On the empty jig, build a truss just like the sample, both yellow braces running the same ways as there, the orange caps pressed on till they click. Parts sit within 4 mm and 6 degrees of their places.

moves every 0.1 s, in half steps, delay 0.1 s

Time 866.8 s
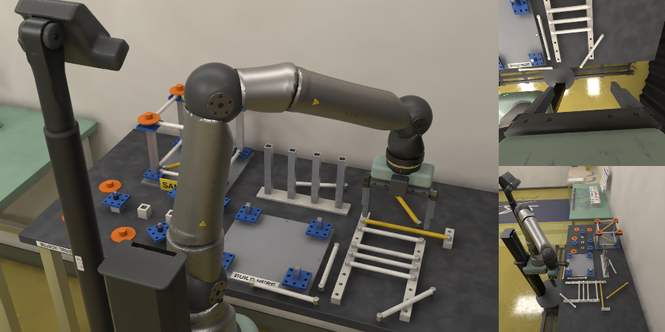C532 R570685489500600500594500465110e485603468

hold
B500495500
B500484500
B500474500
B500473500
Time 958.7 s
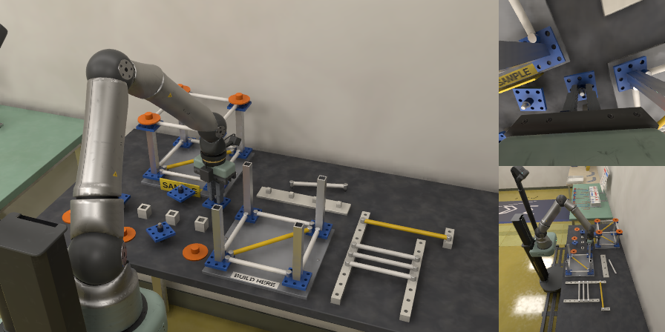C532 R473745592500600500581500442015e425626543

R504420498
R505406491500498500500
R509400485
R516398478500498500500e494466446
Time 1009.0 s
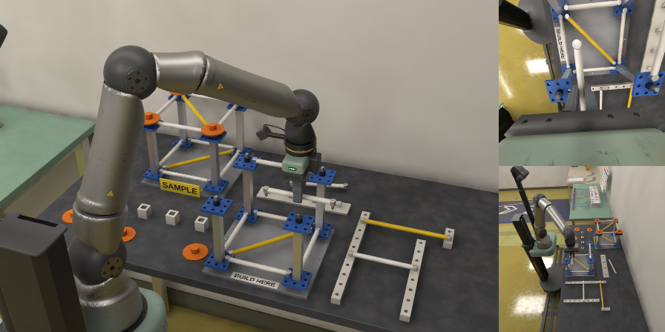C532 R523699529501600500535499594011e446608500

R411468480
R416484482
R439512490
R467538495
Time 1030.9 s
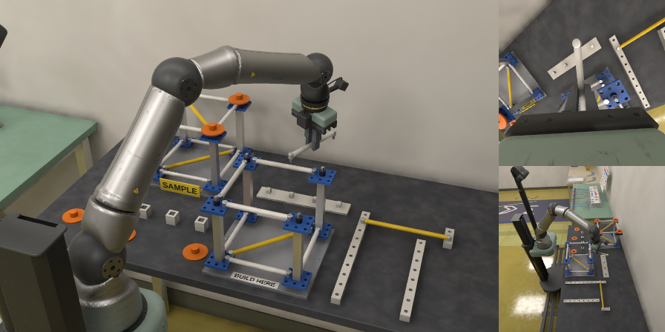C532 R537696578500598518569513429011e463622520

R492488392502460499500
R489492391502462499500
R490498393504468498500
R491504401504472498500
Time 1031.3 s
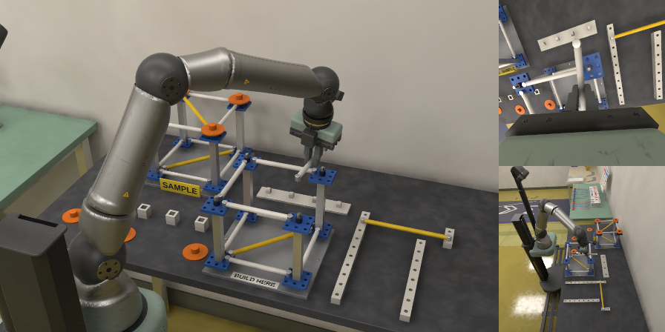C532 R534694554496598520587513453011e458614506

R494518426502480499500
R495532454500488500500
R497534479
R500530496
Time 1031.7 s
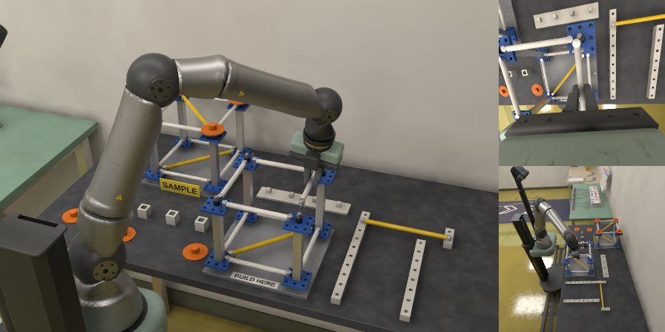C532 R533698540494598521593513465011e456611498

R500518500
R500506500
hold
hold
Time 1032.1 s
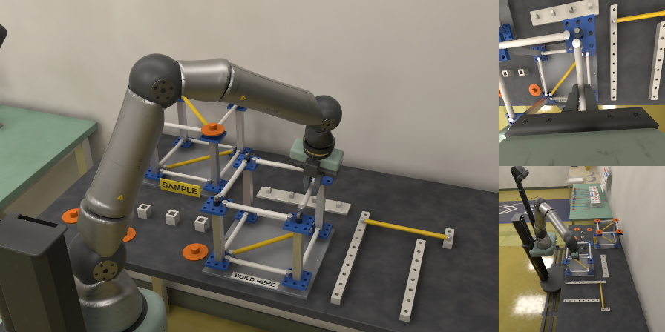C532 R533702540494598521593513465011e457611499

hold
R501502502
R503506501
R503508501
R500512500
R500514500
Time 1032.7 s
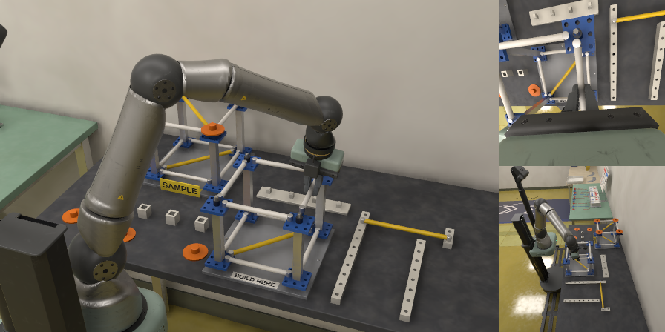C532 R533702540494598520593513465011e458612499

R500514500
R500514500
R500514500
R500514500
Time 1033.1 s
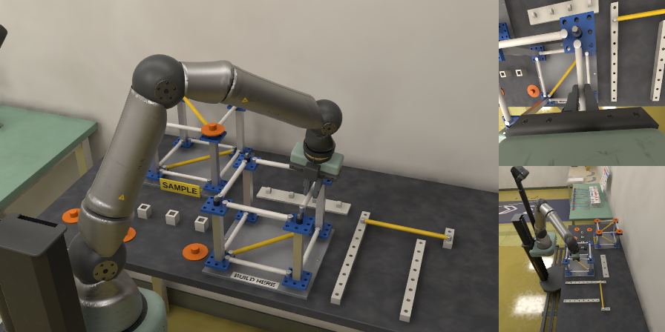C532 R533705540494598520593513465011e458612499

R500516500
R500500500
hold
hold
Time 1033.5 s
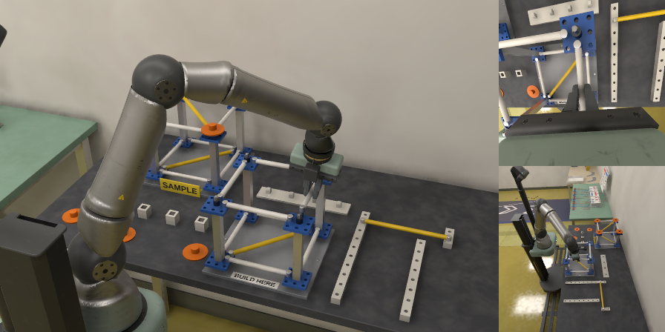C532 R533705540494598521593513465011e458612499

hold
hold
hold
hold
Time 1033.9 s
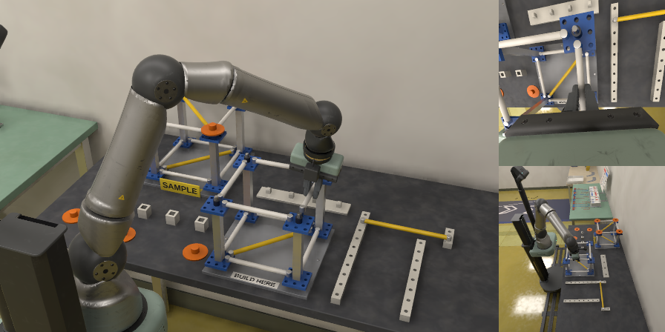C532 R533705540494598521593513465011e458612499

hold
R502502499
R502502499498496501500
R504504498498494501500
hold
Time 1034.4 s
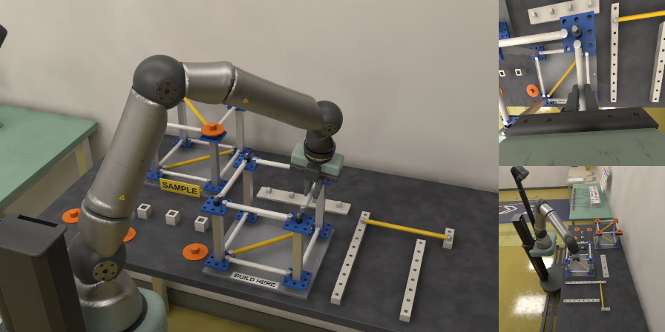C532 R533705540494598521593513467011e459612499

R504504498498496501500
R502504499
hold
R497504499500502500500
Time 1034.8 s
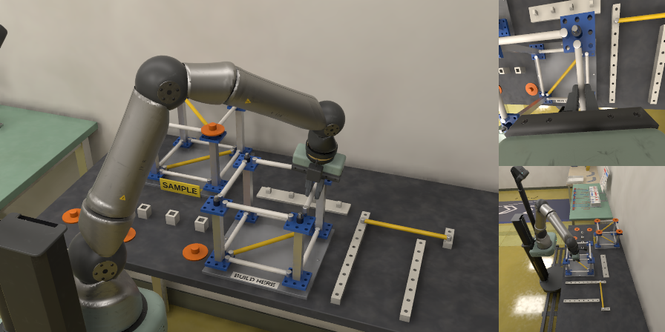C532 R534705540493598520594513469011e460613499

R496504502500506500500
R495504502500508500500
R495504502500508500500
R496504502500506500500
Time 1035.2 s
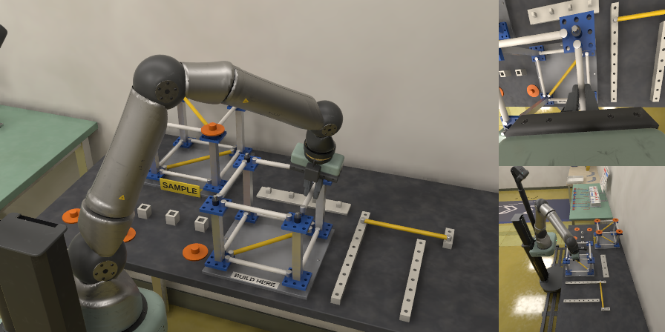C532 R533705540494598521593513465011e459612499

R496504502500504500500
R498504501498504501500
R500502500498502501500
R502502499498498501500
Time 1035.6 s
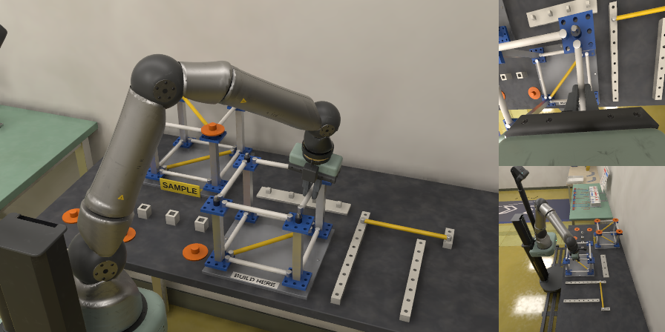C532 R533705540495598521592513462011e458612499

R502502499498494501500
R502502499
R502502499498496501500
hold
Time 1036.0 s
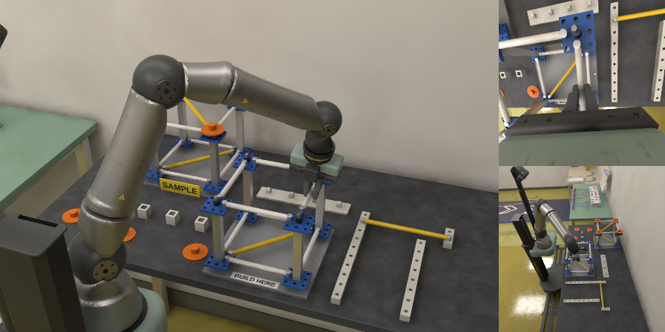C532 R533705540494598521593513465011e458612499

hold
hold
R500506500
R500510500
R500512500
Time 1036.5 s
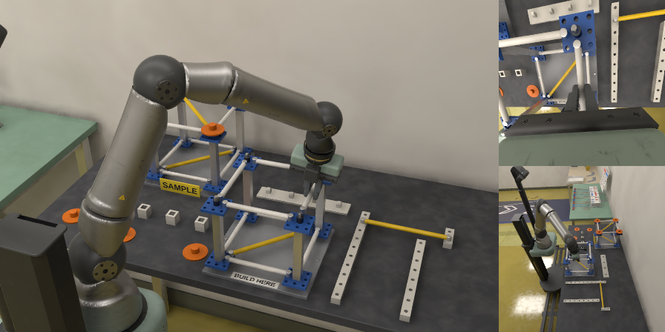C532 R533706540494598521593513466011e459612499

R500510500
hold
hold
hold
R500500500500500500500
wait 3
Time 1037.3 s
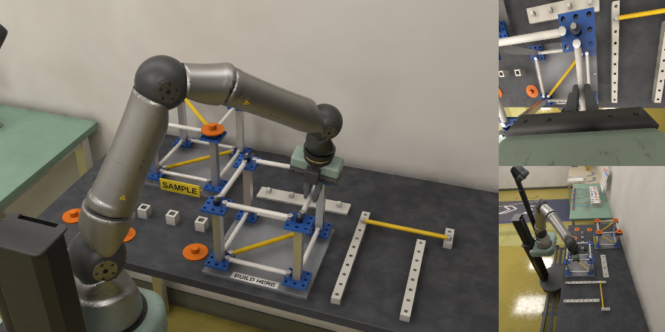C532 R533707540493598521593514466011e459613500

R500500500500500500514
R500500500500500500513
hold
hold
hold
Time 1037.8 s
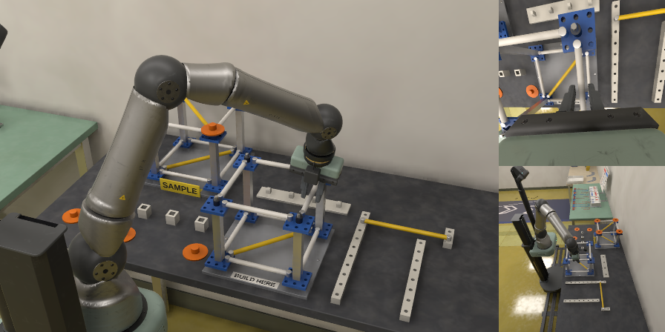C532 R533707540493598521593514466024e459613500

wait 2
R501490497
R505478496500502500500
R513460494498508501500
R525450498496516500500
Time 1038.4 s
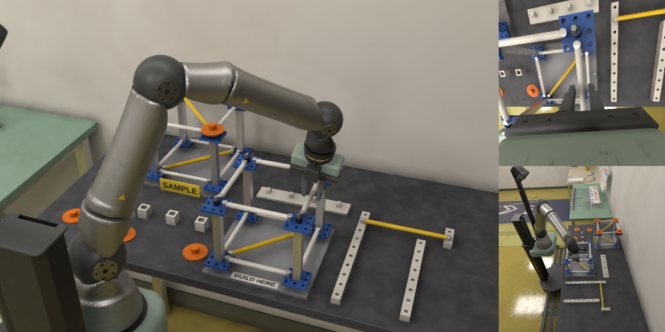C532 R533704539494598521593514465024e458612499

R547466512496528500500
R566494526496540502500
R572518534495546502500
R567526534494550501500
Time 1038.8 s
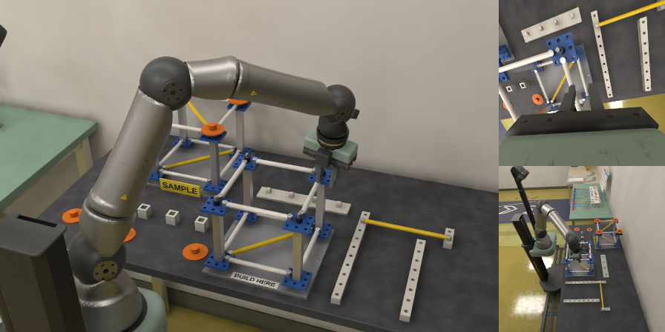C532 R543697542497598519583513446024e463615503

R563530534495550498500
R560532533497550497500
R555532530498552496500
R554534529498552496500
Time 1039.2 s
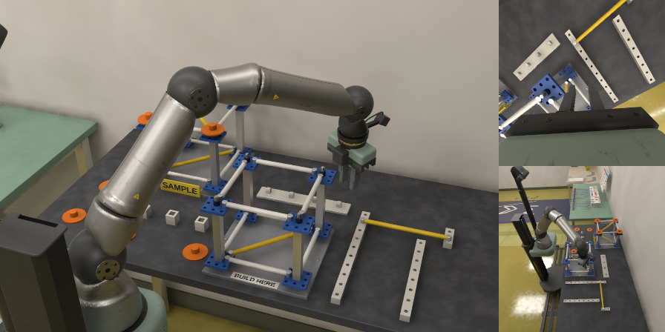C532 R558704549503599514557510418024e473624512

R554534529498550496500
R554536529501550497500
R551540528502550495500
R553544527502550495500
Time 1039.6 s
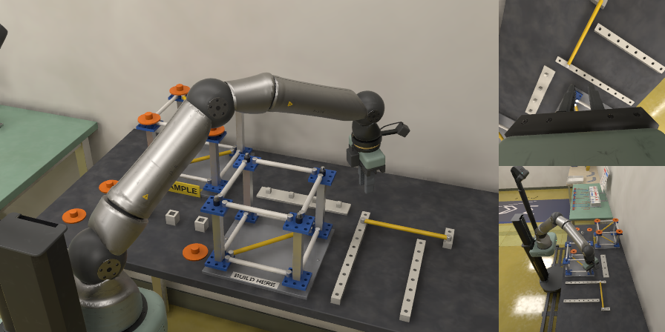C532 R570711555510599511520508402024e480635521

R555550530502550495500
R556558528502550495500
R550566524504544494500
R539568518505534496500
